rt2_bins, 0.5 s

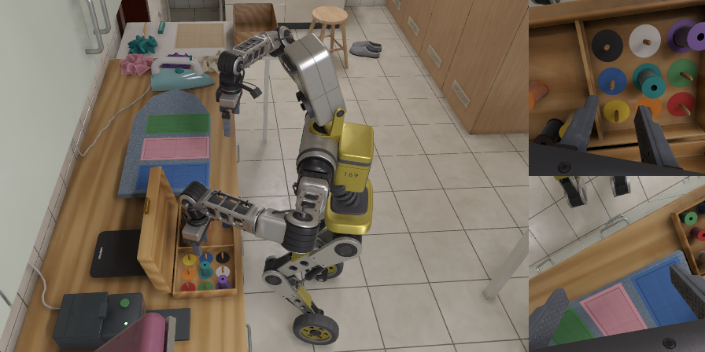R 336 59 260, 0 0 -100, 0 100 0, 110. L 346 426 84, -1 0 -100, 9 100 0, 40. Base. Camera 51 1153 1128, 11 -70 -70, -98 -18 3

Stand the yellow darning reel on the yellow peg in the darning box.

0 128 128 128 128 128 128 0 167 92 123 128 128 84 161 128 128 128
